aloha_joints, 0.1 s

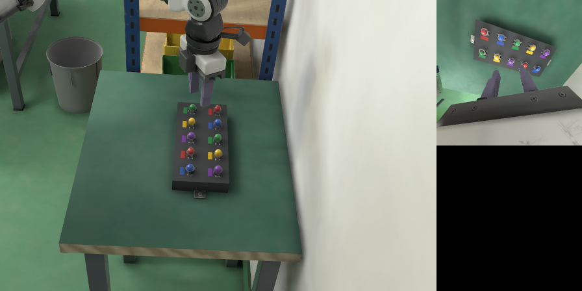R joints -42 106 86 85 75 96 118, 802 -15 954, 1 0 -100, 31 -95 0, 41. Torso joints 551. Camera 577 -927 1701, 21 69 -69, 97 -22 8
[-0.739, 1.846, 1.493, 1.480, 1.310, 1.669, 2.064, 0.37, 0.551]

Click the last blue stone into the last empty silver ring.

[-0.745, 1.857, 1.480, 1.499, 1.294, 1.679, 2.047, 0.37, 0.551]
